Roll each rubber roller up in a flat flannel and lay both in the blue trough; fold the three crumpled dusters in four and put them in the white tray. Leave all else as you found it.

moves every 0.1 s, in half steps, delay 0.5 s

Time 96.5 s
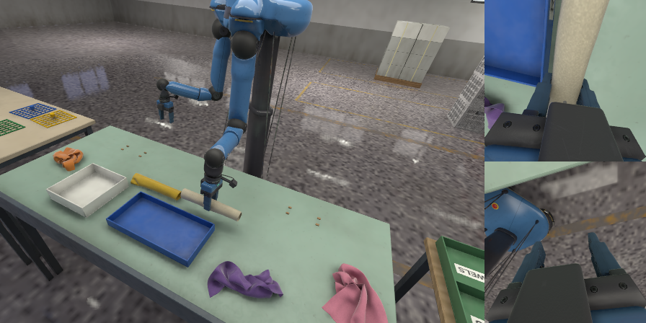C536 R389679599499600500412500547071e466634619 L480688425495599488542514590042e503634509

L433500469
L423500464
L416500460
L411500460
L409498458
L410498458
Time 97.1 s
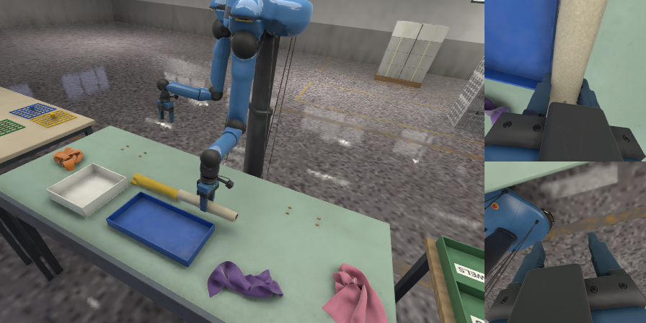C536 R389679599499600500412500547071e466634619 L476688423495599488542514590042e501633506

L416500460
L423502464
L431502468
L443500474
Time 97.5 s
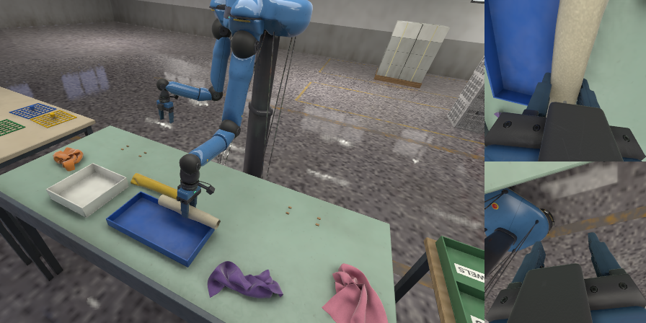C536 R389679599499600500412500547071e466634619 L456689413495599488542513590042e493630493

L460502481
L475504489
L490510495
L498520501
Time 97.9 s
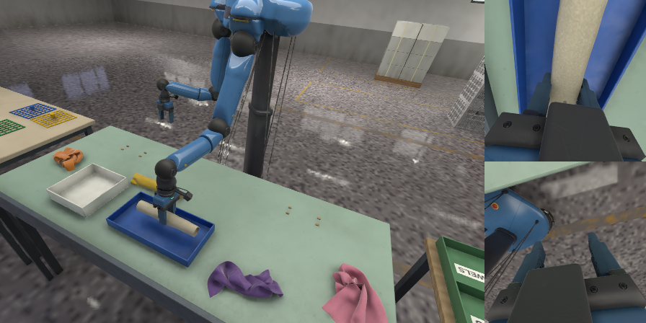C536 R389679599499600500412500547071e466634619 L437690404495599488542513590042e482623480

L501528502
L501534502
L500532500
L500524500
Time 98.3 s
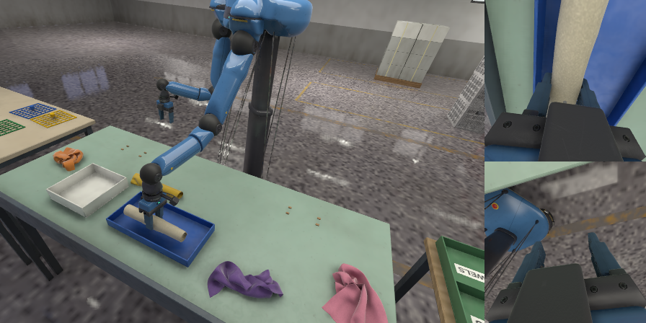C536 R389679599500600500412500547071e466634619 L428692400495599488542513590042e474616472

L503512501
hold
L500496500
hold
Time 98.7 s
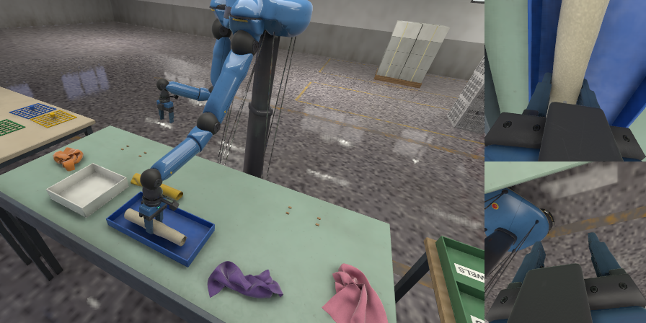C536 R389679599499600500412500547071e466634619 L427699400495599488542513590042e473613470

hold
hold
hold
L501500502
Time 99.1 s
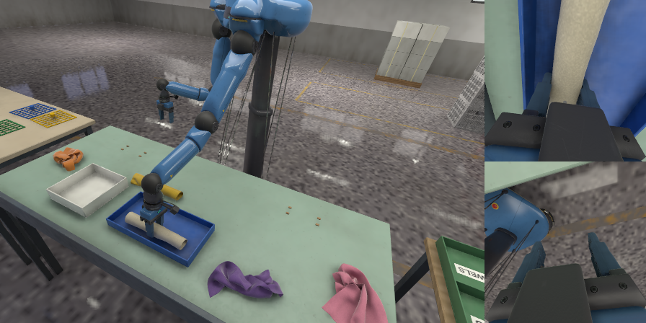C536 R389679599500600500412500547071e466634619 L427702400494599488542514590042e471611468

hold
L501500502
hold
hold
hold
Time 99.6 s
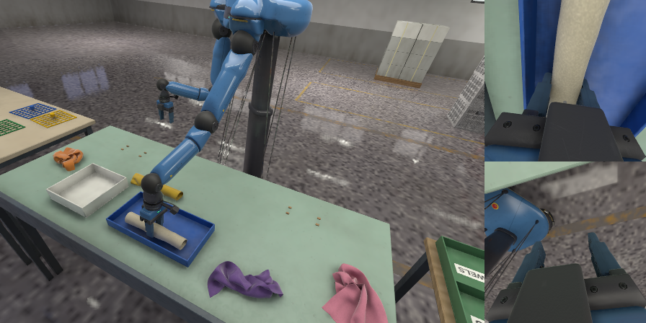C536 R389679599500600500412500547071e466634619 L427702400495599488542514590042e471611468

L500500500500500500505
hold
L502500499500500500490
hold
L500502500500500500510
L500502500500500500505
hold
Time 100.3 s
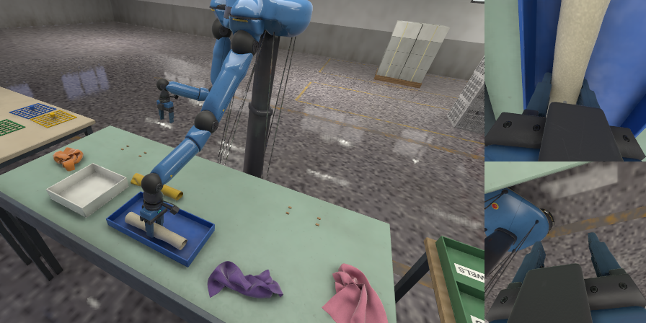C536 R389679599499600500412500547071e466634619 L427703400494599487542514590042e471611467

hold
hold
L500500500
L500498500500500500507
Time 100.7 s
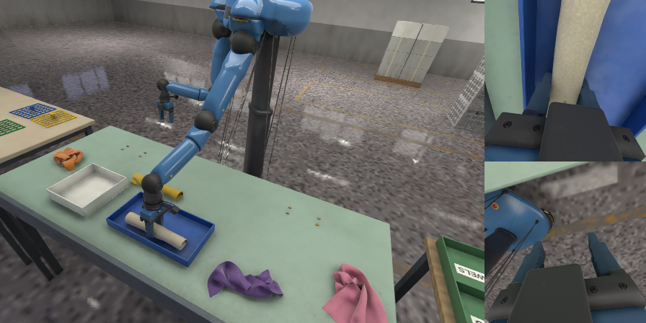C536 R389679599499600500412500547071e466634619 L427703400494599487542514590042e471611467

hold
hold
hold
L500500500
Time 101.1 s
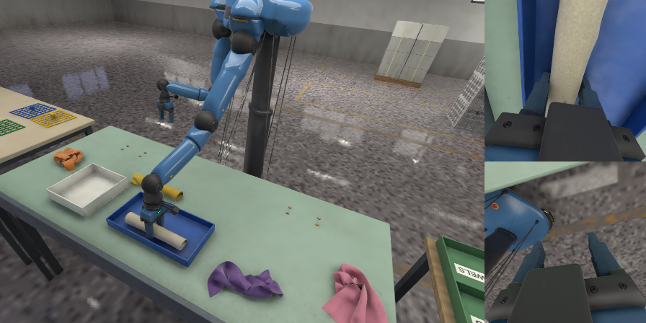C536 R389679599500600500412500547071e466634619 L427703400494599488542514590047e471611467

hold
L500500500500500500506
hold
hold
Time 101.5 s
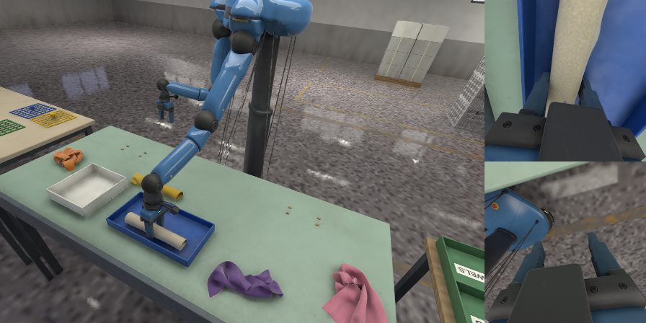C536 R389679599499600500412500547071e466634619 L427703400494599488542514590048e471611467

hold
L500494500500500500503
L501484502
L501474504
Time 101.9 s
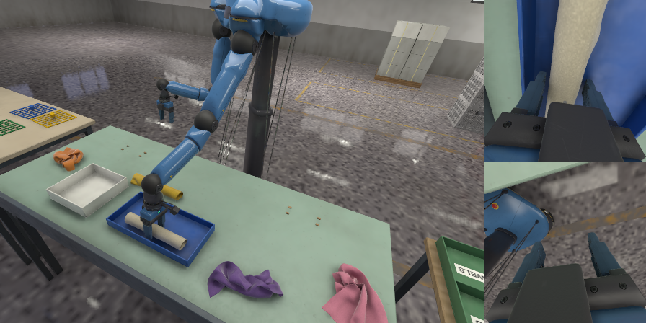C536 R389679599499600500412500547071e466634619 L427703400494599488542514590060e471610467

L501462504
L504454505500500500503
L504452507
L500458521
L493462544
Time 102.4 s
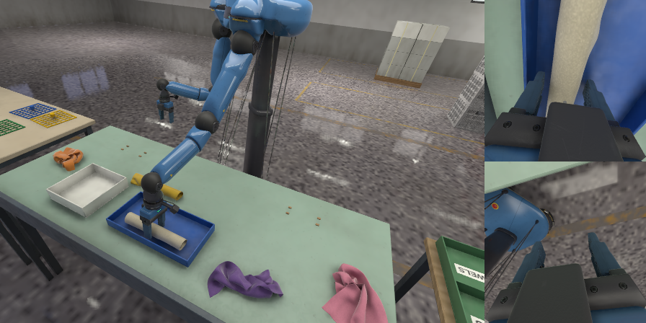C536 R389679599499600500412500547071e466634619 L427701400494599488542513590063e472612468

L491474545
L495488523
hold
L501502502
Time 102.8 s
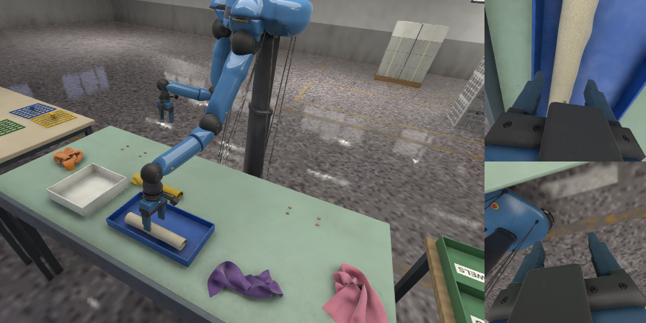C536 R389679599499600500412500547071e466634619 L428692401494599487542514590066e475616473

hold
hold
L492502528
L483502556498500501500
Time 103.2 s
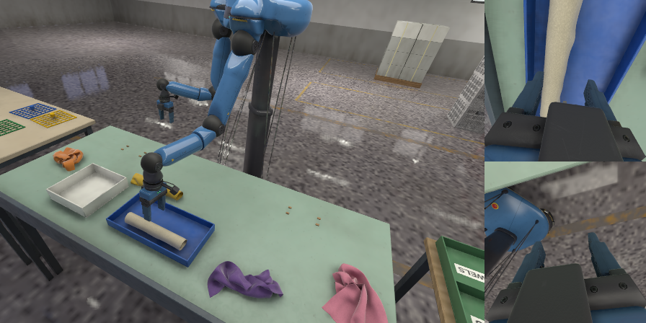C536 R389679599499600500412500547071e466634619 L427686408494599487542514590066e477621480

L479502576
L476502588498500501503
L474502595
L471504598
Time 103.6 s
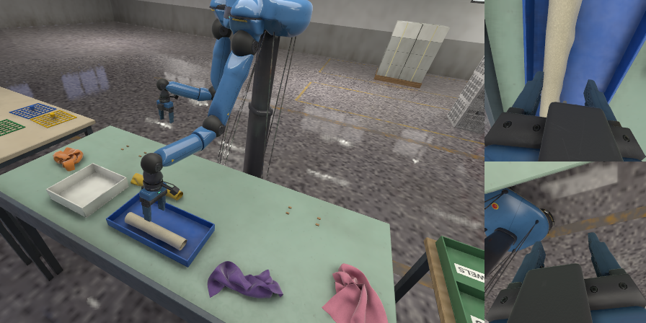C536 R389679599499600500412500547071e466634619 L426686409494599488541514590066e477621480

L471506600499500503500
L472504602
L473504597
L475506590500500500500
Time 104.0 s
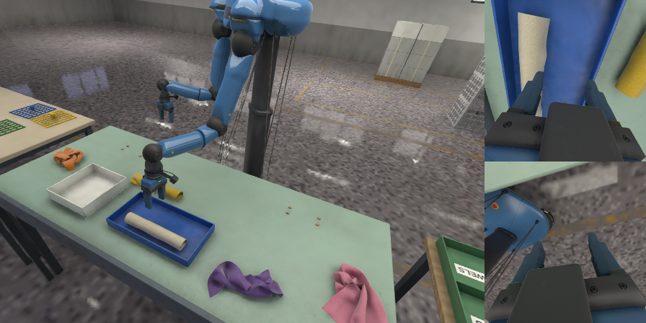C536 R389679599500600500412500547071e466634619 L422687424494599486542515590066e480626491

L477506577
L481508565
L488508546
L492510528500502500500
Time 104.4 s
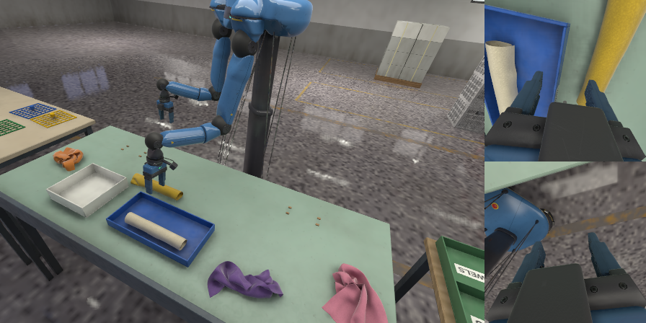C536 R389679599499600500412500547071e466634619 L415688449493599485541517590069e484631503

L495520510
L497532499
L496542493
L496548493501500502497
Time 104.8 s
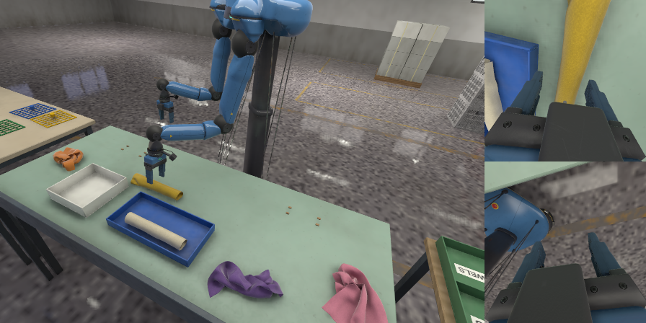C536 R389679599499600500412500547071e466634619 L410690465493599484541517589069e486632509

L498542492
L498530494
L499514496
hold
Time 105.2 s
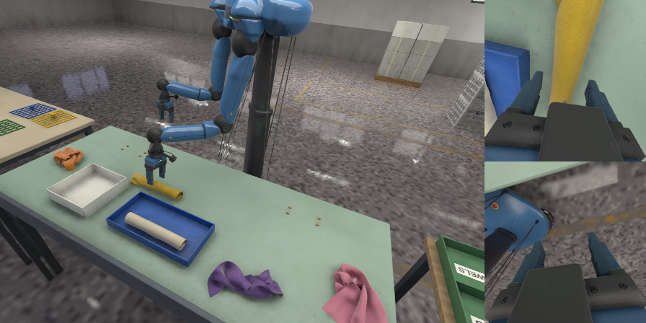C536 R389679599499600500412500547071e466634619 L409695467493599484542517589069e486632509

hold
L501500502500500500492
hold
hold
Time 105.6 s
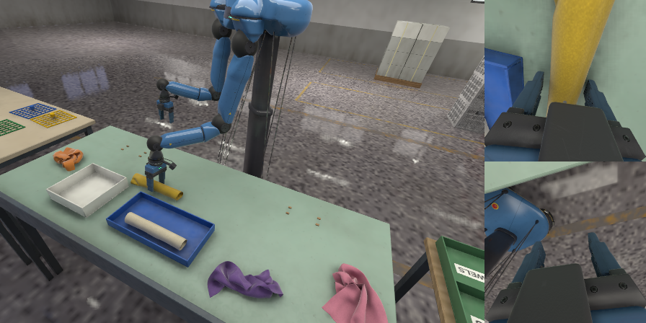C536 R389679599499600500412500547071e466634619 L408703466493599485542517589066e484631508

L500500500500500500490
hold
L500498500500500500493
hold
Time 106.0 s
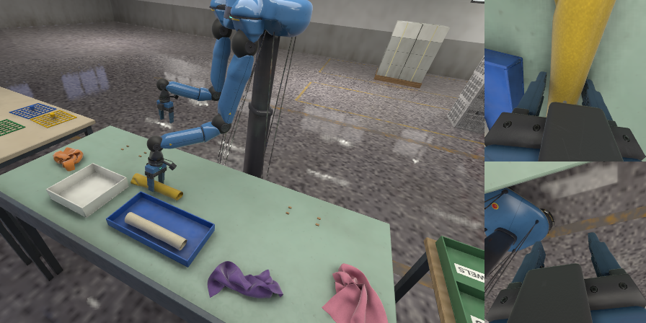C536 R389679599499600500412500547071e466634619 L408704466492599485542517589058e484631508

hold
L500500500500500500493
hold
hold
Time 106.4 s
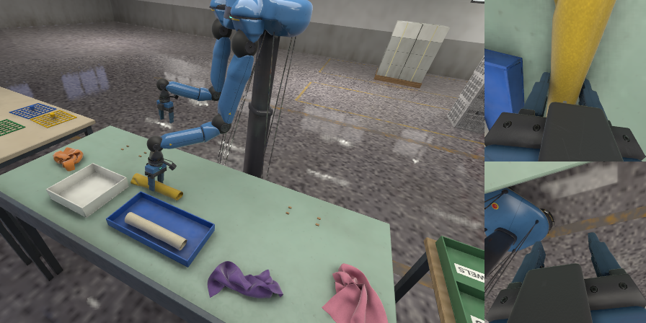C536 R389679599499600500412500547071e466634619 L408704466492599485542517589043e484631508

hold
L500498500500500500490
hold
hold
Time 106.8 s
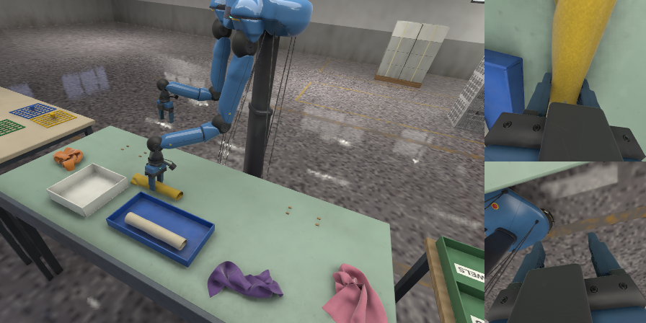C536 R389679599499600500412500547071e466634619 L408704466493599485542517589042e484631508

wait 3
L500490500
L502480499
L500472500
L500468500
L505458496
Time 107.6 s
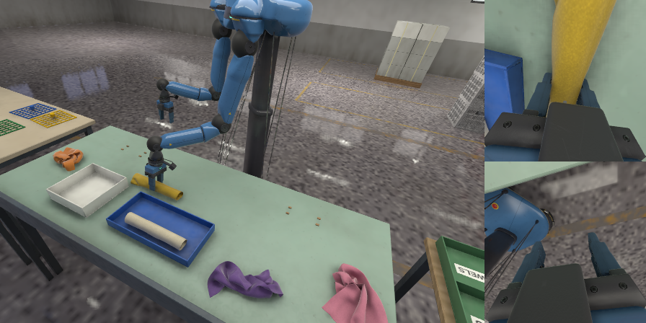C536 R389679599499600500412500547071e466634619 L408704466493599485542517589042e484631508

L512452492
L518450484
L522450478
L527458474
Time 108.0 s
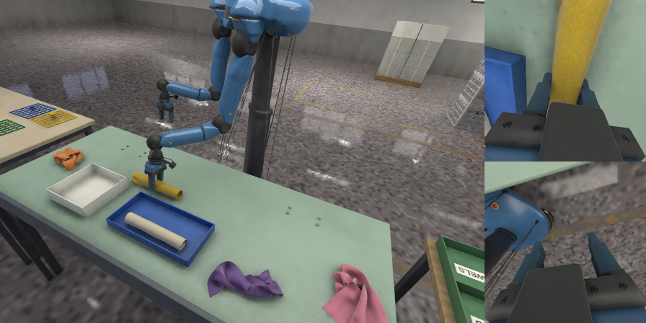C536 R389679599500600500412500547071e466634619 L408701466493599485542517589042e485631508

L528470470
L529484461
L531494452501500497500
L532498437505500496500
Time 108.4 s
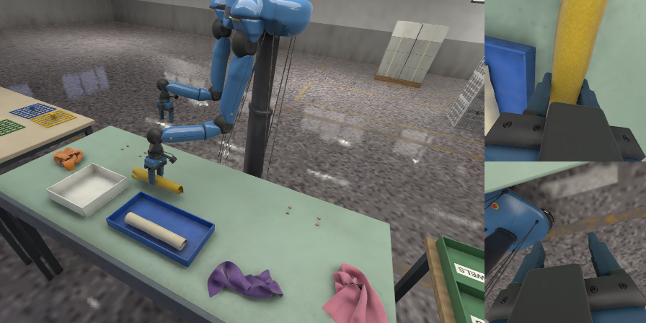C536 R389679599500600500412500547071e466634619 L411691464492599485542517589042e487632509

L532498424505498496500
L535500415507498496500
L535500409509500495500
L534498409509500495500
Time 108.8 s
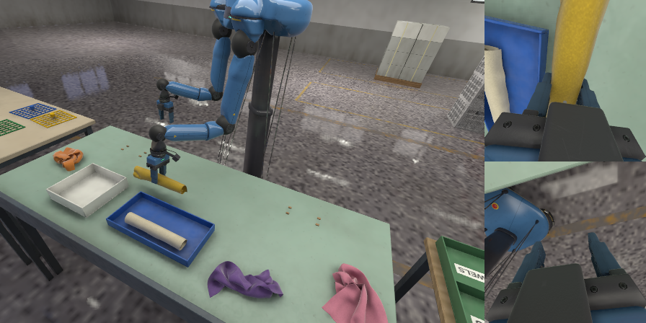C536 R389679599500600500412500547071e466634619 L416685458492599485542517589042e489632508

L530498412509500495500
L527498422507500496500
L525498433505500496500
L516498453503500497500
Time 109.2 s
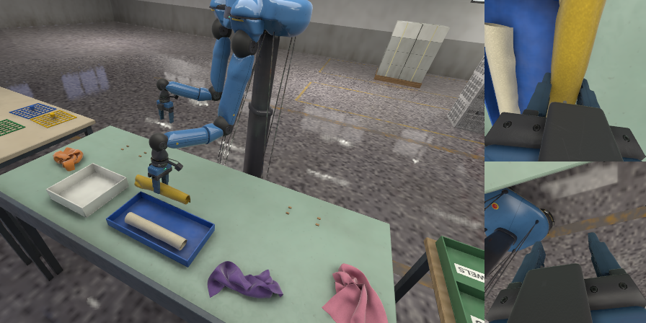C536 R389679599499600500412500547071e466634619 L424686440495599490542511590042e486631500

L509498470504500499500
L506506487
L501514497
L501526502
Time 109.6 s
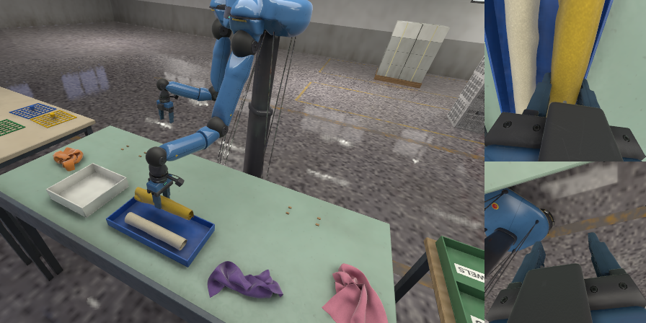C536 R389679599499600500412500547071e466634619 L431686421499600497542503591042e480625486

L501530502
L501530502
L500526500
L501522504
